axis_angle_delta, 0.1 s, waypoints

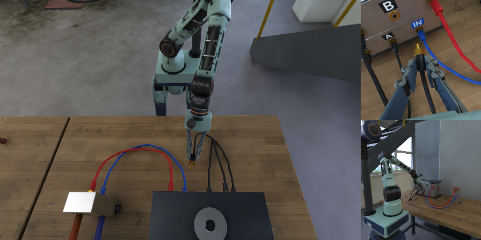R 610 114 175, 59 -10 -80, -14 -99 1, 19. Base. Camera 873 88 865, -53 -4 -85, -3 100 -3

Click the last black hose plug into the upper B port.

position: 3.3 1.2 -0.5; rotation: 0.10 -0.02 0.99 7.3; gripper: 0.0
base: 0.0 0.0 0.0
